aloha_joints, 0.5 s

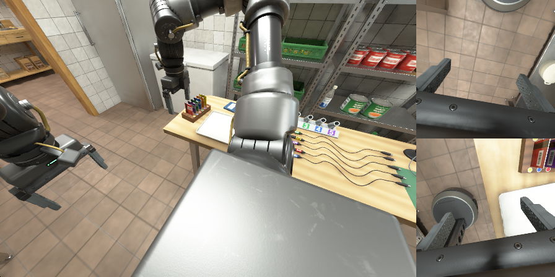R joints -19 133 16 113 -65 33 133, 418 -477 189, 0 0 -100, 1 -100 0, 110. L joints 130 -12 -113 89 -57 40 -165, 451 -78 169, 0 0 -100, 0 100 0, 110. Torso joints 663. Camera 86 -73 501, 31 -63 -71, -90 -44 0
[2.276, -0.215, -1.971, 1.561, -0.998, 0.691, -2.874, 1.00, -0.324, 2.314, 0.278, 1.969, -1.133, 0.579, 2.318, 1.00, 0.663]

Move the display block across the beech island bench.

[2.276, -0.213, -1.971, 1.564, -0.998, 0.690, -2.873, 1.00, -0.385, 2.316, 0.074, 1.699, -1.055, 0.622, 1.379, 1.00, 0.663]
